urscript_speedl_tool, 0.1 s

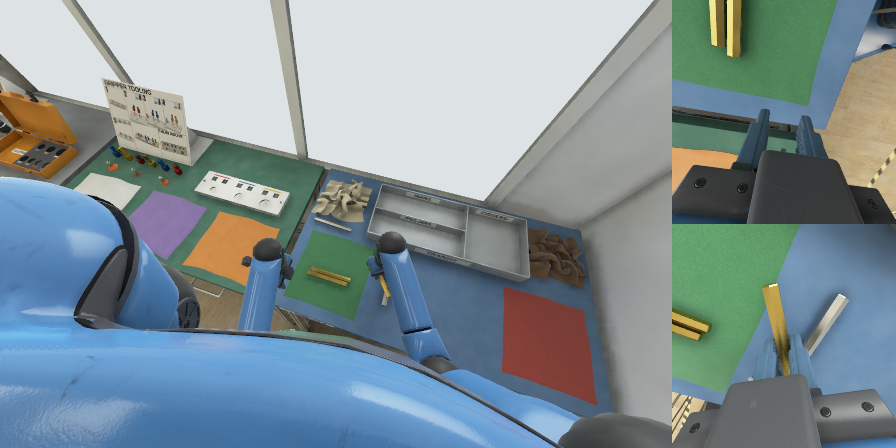R 149 837 299, 0 100 0, 95 0 31, 15. L -175 828 275, 0 100 0, -32 0 -95, 32. Base. Camera 896, 0 86 51, 100 0 0

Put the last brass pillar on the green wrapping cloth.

speedl(in_tool([0.053, -0.118, -0.006, -0.01, 0.00, -0.68]), a=5) # right
rq_move(254) # right
speedl(in_tool([0.000, 0.000, 0.000, 0.00, 0.00, 0.00]), a=5) # left
rq_move(167) # left
set_base([0.000, 0.000, 0.00])
